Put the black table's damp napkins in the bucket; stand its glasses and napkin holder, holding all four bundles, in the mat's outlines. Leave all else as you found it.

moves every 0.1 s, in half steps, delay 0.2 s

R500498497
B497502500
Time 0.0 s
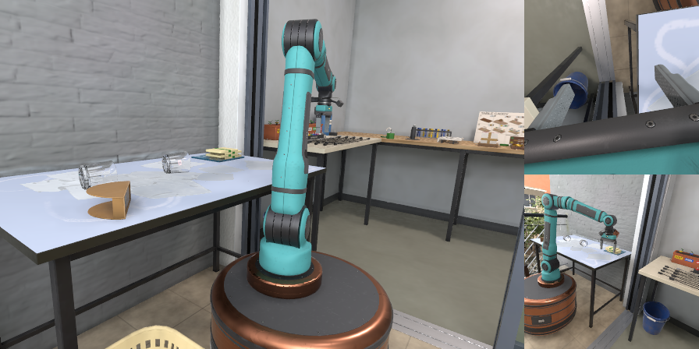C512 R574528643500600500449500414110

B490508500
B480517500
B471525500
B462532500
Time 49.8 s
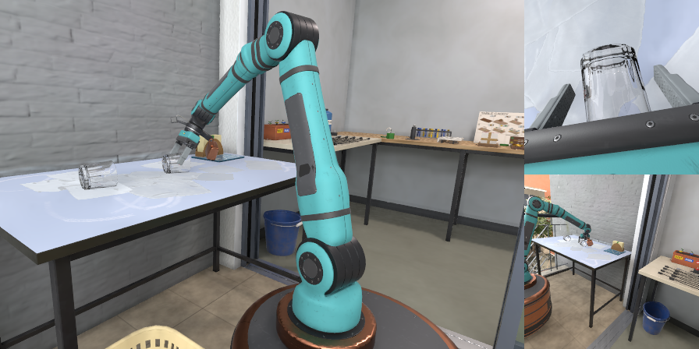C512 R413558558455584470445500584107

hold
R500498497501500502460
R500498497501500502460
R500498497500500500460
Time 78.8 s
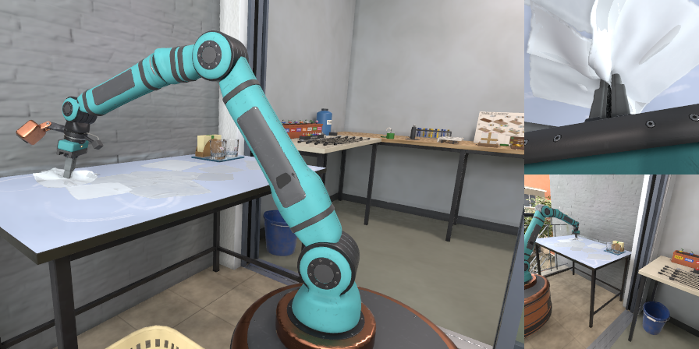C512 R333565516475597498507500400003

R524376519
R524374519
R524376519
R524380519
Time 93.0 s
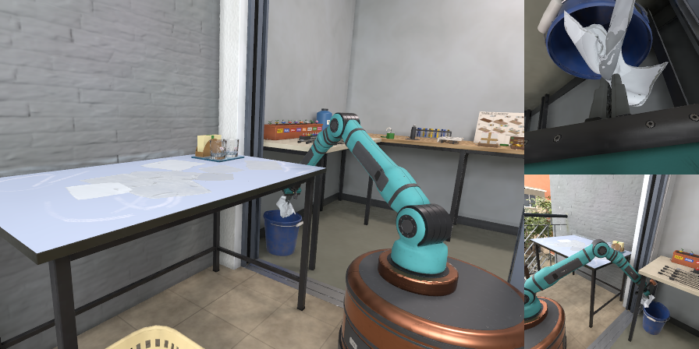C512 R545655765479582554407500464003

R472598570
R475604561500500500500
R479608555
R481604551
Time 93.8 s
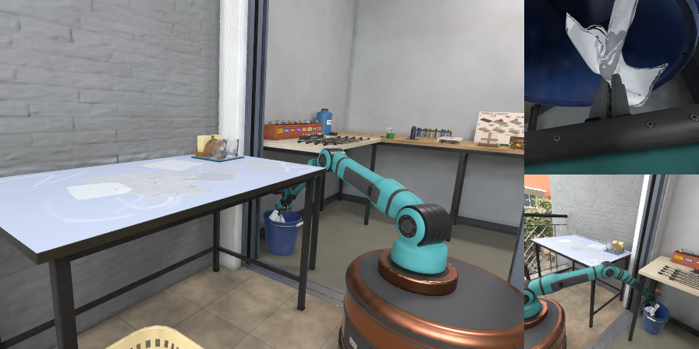C512 R537688786479582553407500464003

R500498500501500502540
hold
hold
hold
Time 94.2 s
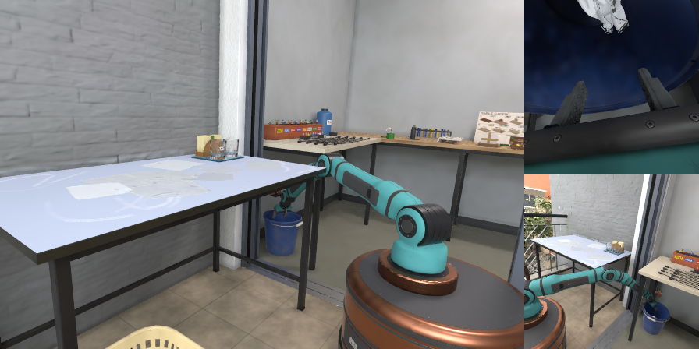C512 R536691788479582553407500464070

hold
hold
hold
R500494500
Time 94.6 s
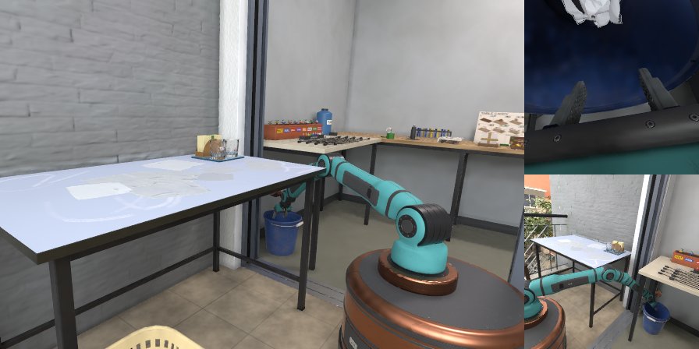C512 R536691788479582554407500464070

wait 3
R507474480
R515452459499500498500
R523420436
R527406423
R533402413497500500500
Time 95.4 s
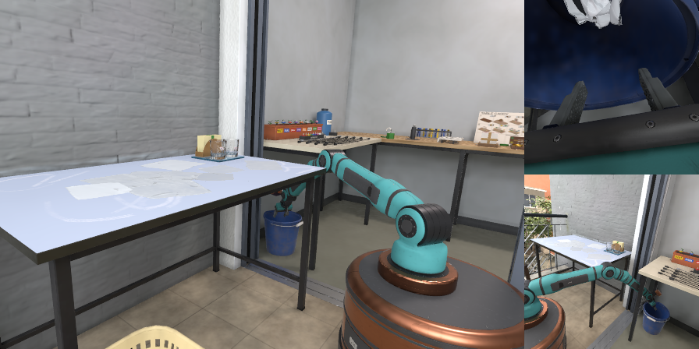C512 R538686784479582554407500464070

R536402407496500498503
R538408403495500496500
R538414397493500498500
R542422392492500496500
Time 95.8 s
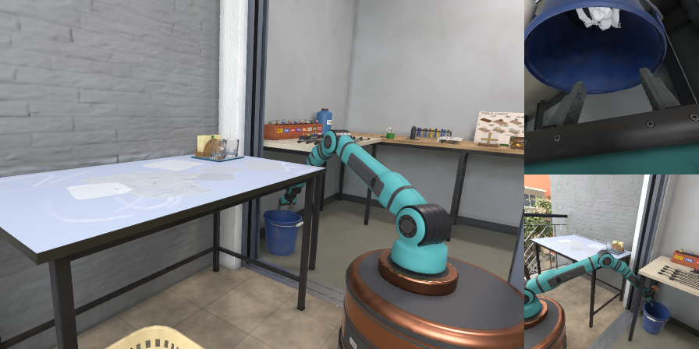C512 R543670769480582553407500464073

R544430388490500497506
R545438382489500496500
R545444380489500496503
R547446378488500494500
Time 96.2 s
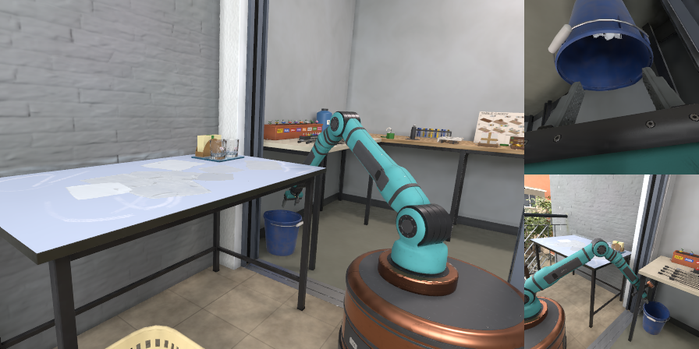C512 R551657750481585550407500464079

R547448378486500495504
R547448378486500495500
R546448377488500497504
R546446377489500496500
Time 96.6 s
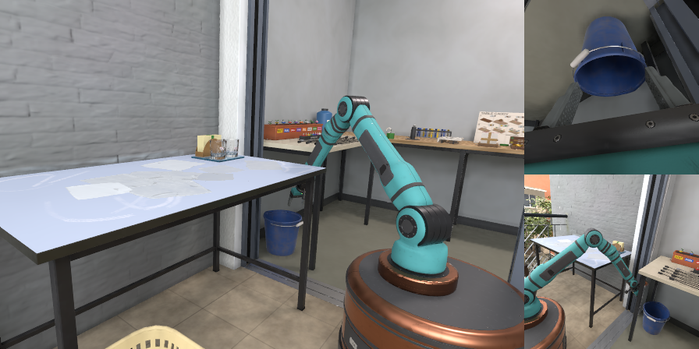C512 R559648729483588544407500464086

R547446378488500494504
R547446378486500495500
R547448378486500495504
R545448380488500497500
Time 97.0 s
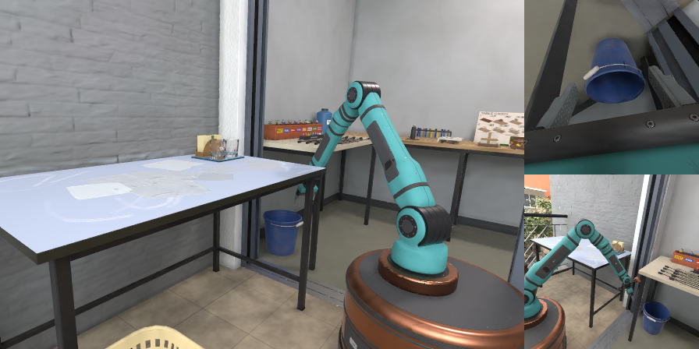C512 R567639707486591538407501464094

R543450384489500496500
R538456400489500496500
R529464421
R518478454493500498500
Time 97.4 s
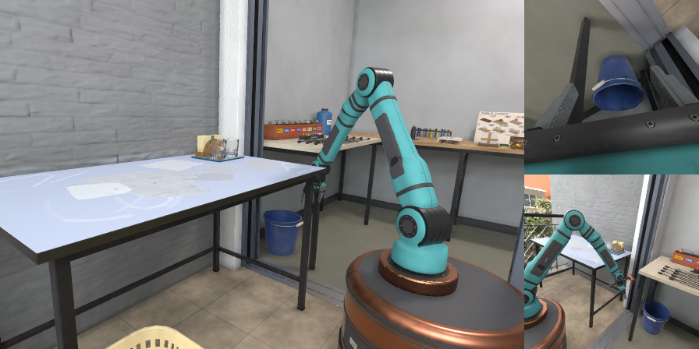C512 R575630687488594532407500464098

R509490478
hold
hold
hold
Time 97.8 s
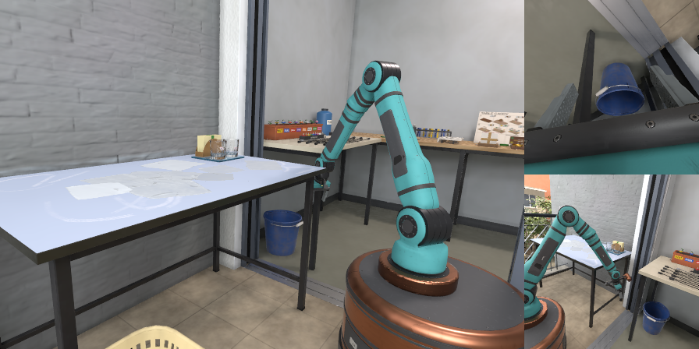C512 R578627679489595529407500464098

R507474482499500498500
R513448463497500500500
R522414442496500498500
R527396433493500498500
R527384433493500498500
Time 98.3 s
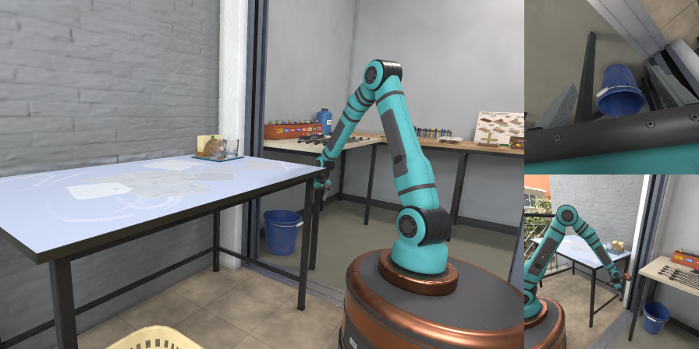C512 R579624676490595528407500464098

R525378439493500498500
R519372449
R515368457496500498500
R512364466
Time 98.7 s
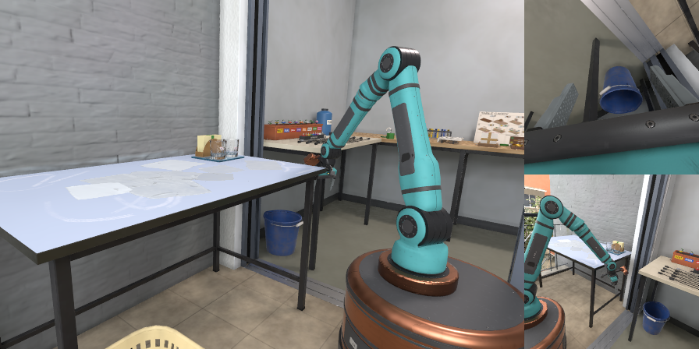C512 R584605665491596525407500464098

R510364473
R508362477
R502362476
R493366468499498498500
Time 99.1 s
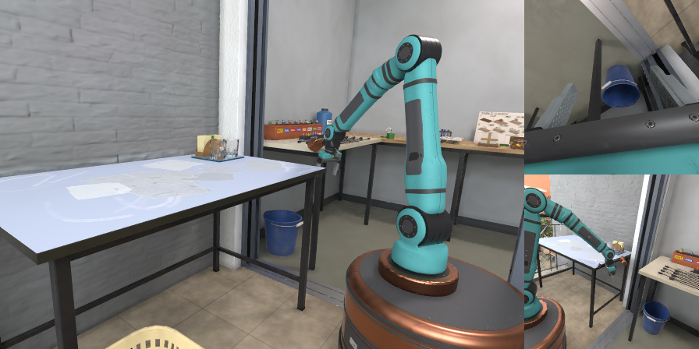C512 R586582659491597523407500464098

R481372457499494498500
R464386442498490497500
R449400428499486496500
R430426415499484496500
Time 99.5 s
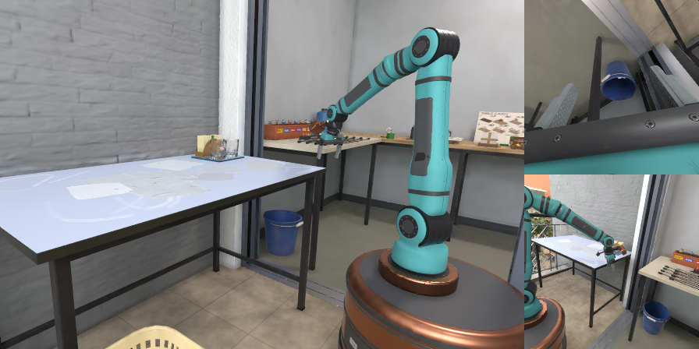C512 R585558653492597523407501463098

R418450406499482496503
R409476400496480495500
R405490401496478495500
R402502401496478495500
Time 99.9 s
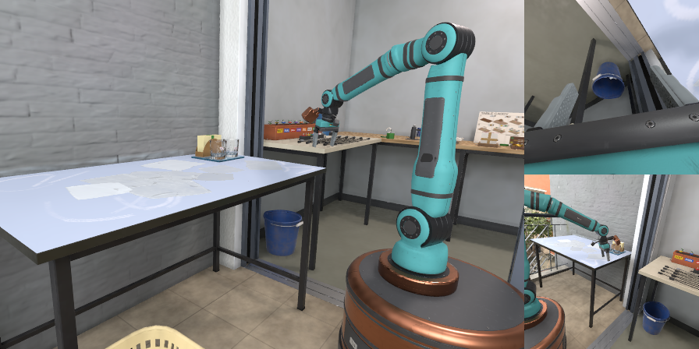C512 R574544640492597522411503454101

R400508402496478495500
R402510401496478495500
R402510404496478495500
R402510401496478495500
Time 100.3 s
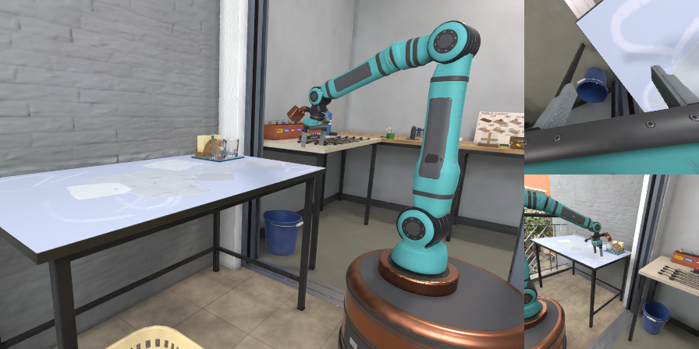C512 R557543622494598519418506443101

R400510402495478496500
R400510402496478498500
R402510404496478498500
R402510404496478498500
